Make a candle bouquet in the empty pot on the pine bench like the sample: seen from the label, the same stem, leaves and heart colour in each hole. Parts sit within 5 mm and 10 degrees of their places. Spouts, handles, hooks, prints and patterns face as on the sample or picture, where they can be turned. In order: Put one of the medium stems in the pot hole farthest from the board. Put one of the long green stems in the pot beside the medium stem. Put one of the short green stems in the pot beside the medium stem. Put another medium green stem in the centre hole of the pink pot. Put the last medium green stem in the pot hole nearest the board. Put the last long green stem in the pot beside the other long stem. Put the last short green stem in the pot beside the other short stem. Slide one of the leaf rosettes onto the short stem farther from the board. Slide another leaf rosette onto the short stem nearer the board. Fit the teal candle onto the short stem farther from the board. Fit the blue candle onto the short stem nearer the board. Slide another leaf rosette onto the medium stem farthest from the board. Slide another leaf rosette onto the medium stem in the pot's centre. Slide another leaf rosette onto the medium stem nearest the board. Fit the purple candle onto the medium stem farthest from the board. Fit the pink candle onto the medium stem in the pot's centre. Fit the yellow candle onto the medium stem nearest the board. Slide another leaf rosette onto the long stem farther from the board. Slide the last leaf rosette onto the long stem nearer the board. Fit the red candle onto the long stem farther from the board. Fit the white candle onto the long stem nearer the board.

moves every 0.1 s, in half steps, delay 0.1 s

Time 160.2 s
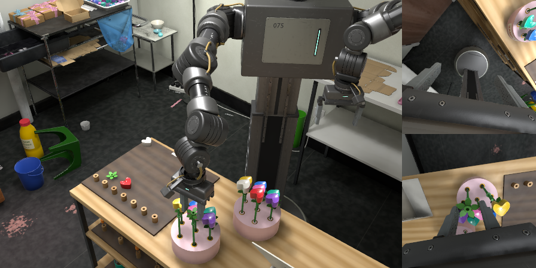C537 R498710437500600500418500557042e499625498 L614682508500600500400500508110e662574502

R502532501
R500536500
R500530500
R500518500
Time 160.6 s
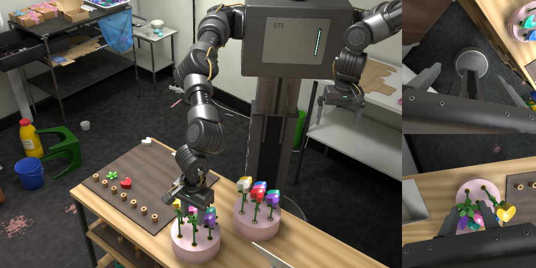C537 R498716437500600500418500557042e501630497 L614682508500600500400500508110e662574502

hold
hold
hold
R500502500
hold
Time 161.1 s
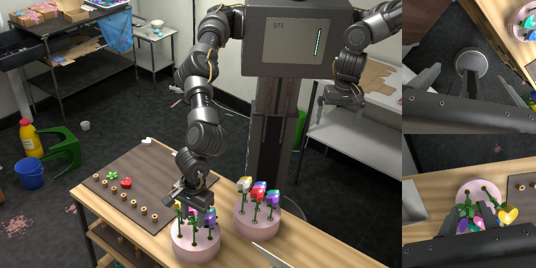C537 R498717437500600500418500557042e501630497 L614682508500600500400500508110e662574502

R500502500502500501509
hold
hold
hold
hold
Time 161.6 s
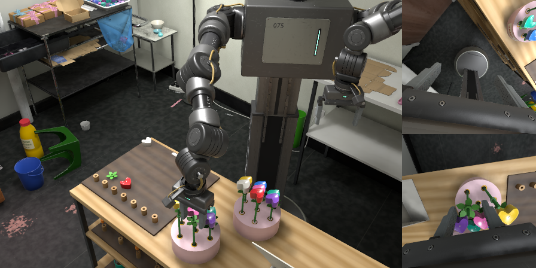C537 R498718437500600500418500557051e502631497 L614682508500600500400500508110e662574502

hold
hold
R500492500
R500482500
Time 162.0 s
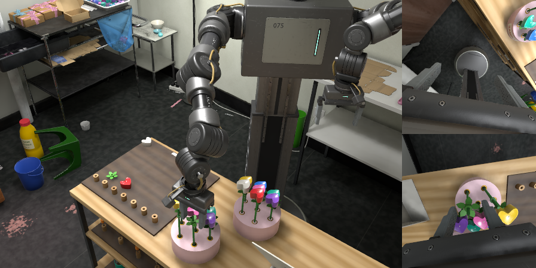C537 R498717437500600500418500557051e502631497 L614682508500600500400500508110e662574502

R500464500
R496454505
R478448524500498500500
R457454550500496500500
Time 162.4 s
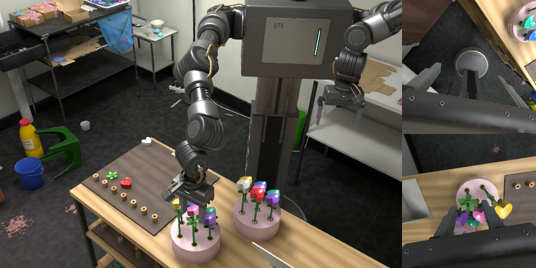C537 R497709438499600500418499557051e497624498 L614682508500600500400500508110e662574502

R432476576499492497500
R415502596501490498500
R405522607501490498500
R409530606500490500500
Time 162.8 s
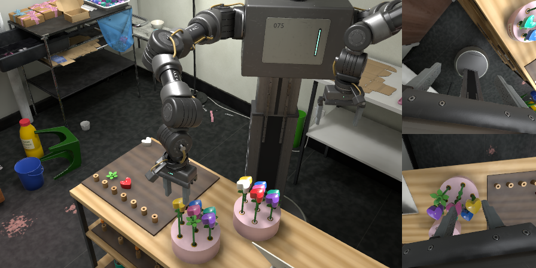C537 R482708455500600500414500552051e470618511 L613682508500600500400500508110e662574502

R412534605500490500500
R412536603500490500500e407504588
R410536604503490499500e418510588
R409536606503490499500e422514594
